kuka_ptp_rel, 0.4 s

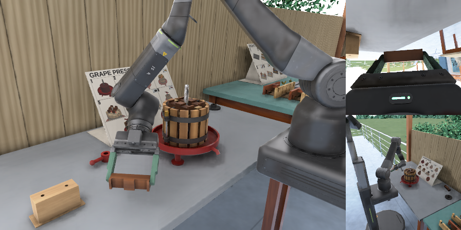R joints -41 61 80 65 62 -135, 339 438 82, -52 61 -60, -76 -65 -1, 97. Torso joints 491. Base. Camera -105 741 440, 67 -67 -34, -70 -71 2

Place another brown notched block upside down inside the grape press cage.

PTP_REL {A1 0.43, A2 -17.02, A3 8.75, A4 -7.32, A5 -9.37, A6 19.22}
GRIP(87.3)
